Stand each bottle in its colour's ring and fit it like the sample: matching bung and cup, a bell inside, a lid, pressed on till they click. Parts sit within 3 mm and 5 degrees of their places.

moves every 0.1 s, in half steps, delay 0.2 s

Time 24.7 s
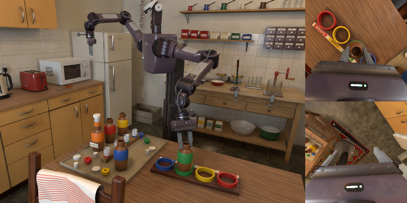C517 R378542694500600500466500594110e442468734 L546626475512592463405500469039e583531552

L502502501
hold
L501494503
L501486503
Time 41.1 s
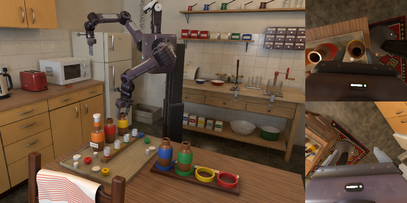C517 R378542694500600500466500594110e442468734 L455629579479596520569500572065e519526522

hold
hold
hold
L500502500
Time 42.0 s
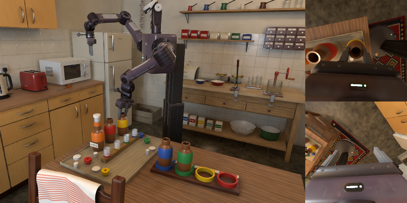C517 R378542694500600500466500594110e442468734 L455629579479596520569500573039e519526522

L502456501
L502436501
L502420501502498501500
L506418499502494501500
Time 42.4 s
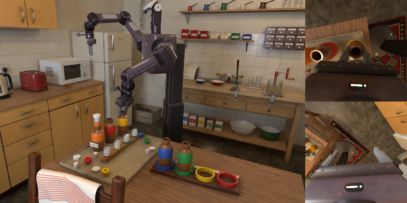C517 R377542694500600500466500594110e442468734 L455625579479596520569500573039e521525522

L519434487500488500500
L534456472500484500500
L551478458499478502500
L567492446499470502500
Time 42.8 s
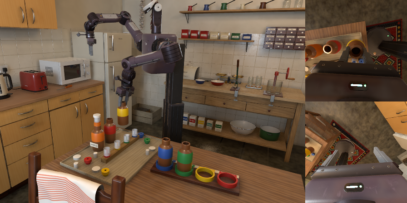C517 R377542694500600500466500594110e442468734 L458607577478596519564499577039e534521523

L578498437500468500500
L579500436501468498500e626522561
L578500437499466497500
L575500438498466499500
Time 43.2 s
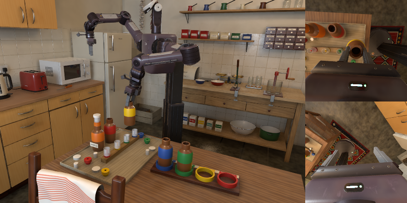C517 R378542694500600500466500594110e442468734 L473605564474596513545500589039e563525533

L578500437498466499500
L576498436500466500500e574506586
L579500436500464500500e561504584
L579500436500464500500e548498578
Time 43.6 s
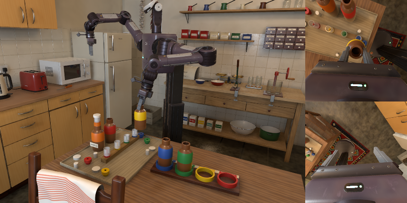C517 R378542694500600500466500594110e442468734 L488605552473596506523500597039e580526547

L578500437498466499500e535472561
L578500437498468499500
L581502437499466497500
L579502436500466500500
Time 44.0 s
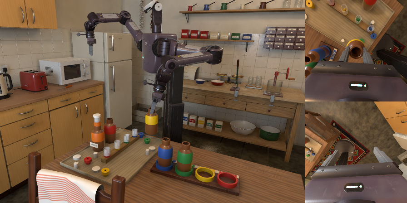C517 R378542694500600500466500594110e442468734 L508606535473596498493500600039e593523568

L579504438500466500500
L579504438499466497500e504454512
L579506438499466497500e495430497
L578508437500466500500e488428489
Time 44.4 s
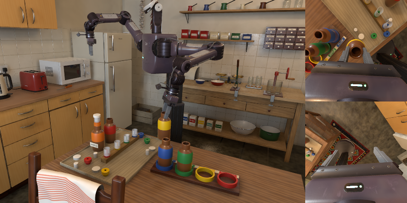C517 R378542694500600500466500594110e442468734 L525607521474596492467499594039e595517574

L578508437500466500500e480436479
L579508438499466497500e483456479
L581510439499466497500
L581512439499466497500
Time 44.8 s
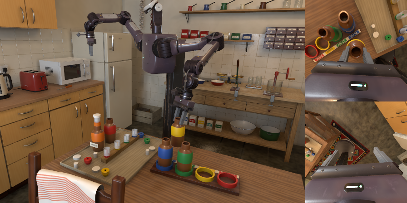C517 R378542694500600500466500594110e442468734 L543609506478597486444499583039e592505571

L581512439501468498500
L578512440500470500500
L572512445498478499500e493520478
L565510452498486499500
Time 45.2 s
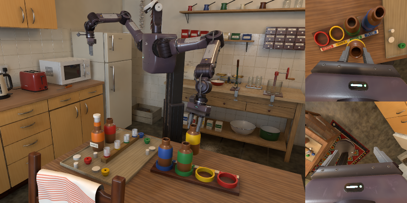C517 R378542694500600500466500594110e442468734 L561612491483597482425499566039e590507565

L552506463498490499500
L542504471
L527502482
L516498491500500500500
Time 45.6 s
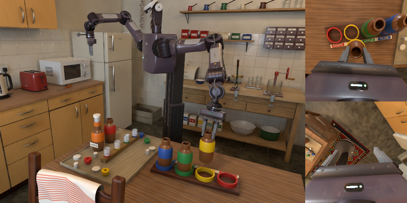C517 R378542694500600500466500594110e442468734 L574615481486597479418500557039e588511560

L508496498
hold
hold
hold
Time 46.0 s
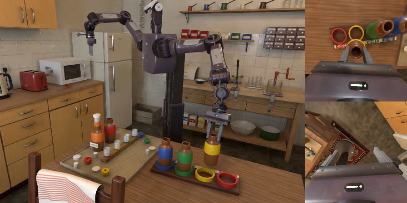C517 R378542694500600500466500594110e442468734 L577616478486597480418500557039e588511559

hold
hold
L501496506
hold
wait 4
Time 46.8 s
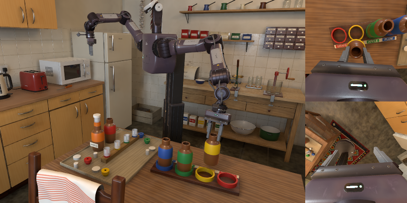C517 R378542694500600500466500594110e442468734 L577615479486597480418500557039e588511559

hold
L495500497
L489502488
L481504475
L478508465
L471510461
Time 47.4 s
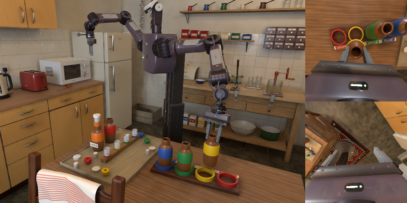C517 R378542694500600500466500594110e442468734 L575616476486597480418500557039e587512557

L473508462
L479504471
L488502482
L496504492e494512491
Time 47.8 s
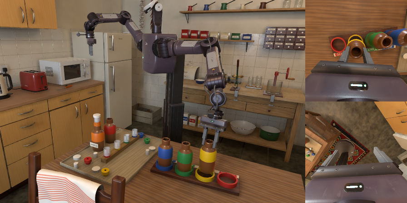C517 R378542694500600500466500594110e442468734 L569619467486597480418500557039e581515549

L498506499e496510495
L500504500
L498504499
L499508502497500501500
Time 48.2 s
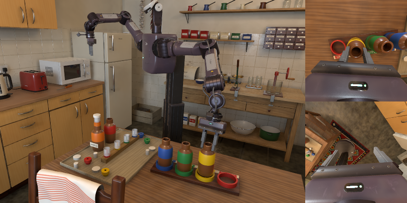C517 R378542694500600500466500594110e442468734 L568621465486597480418500557039e579517546

L503510507496500502500
L506512509495500504500
L505512511
L504510508499500502500
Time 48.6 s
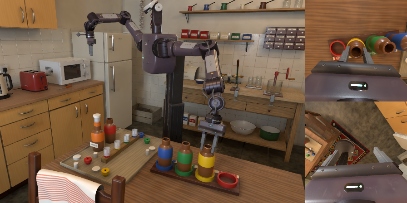C517 R378542694500600500466500594110e442468734 L568623465485596478418500557039e579518546

L504506505499500502500
L501502503
L501500503
hold
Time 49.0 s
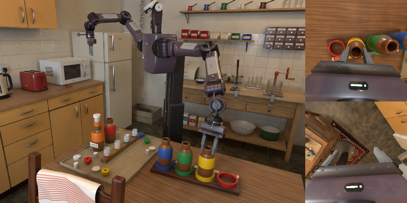C517 R378542694500600500466500594110e442468734 L568626466483596477418500557039e580520547

hold
L502498501
hold
L501498503
hold
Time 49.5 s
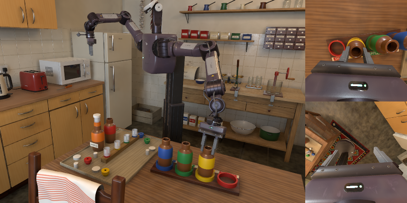C517 R378542694500600500466500594110e442468734 L568626466483596477418500557039e580520547

L502496504500500500500
hold
hold
hold
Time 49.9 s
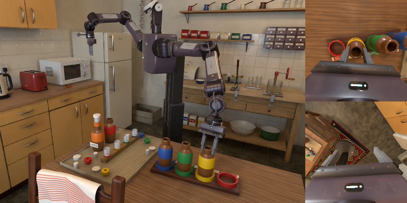C517 R378542694500600500466500594110e442468734 L568626466484596477418500557039e580520547

L501496503500500500518
L501500503
hold
hold
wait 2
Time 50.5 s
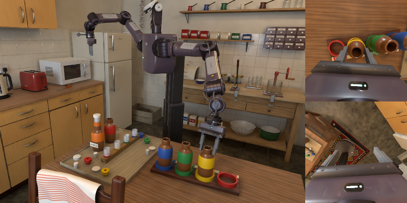C517 R378542694500600500466500594110e442468734 L568626466484596477418500557057e579520547

hold
L501496503
L501486503497500501500
L503470502
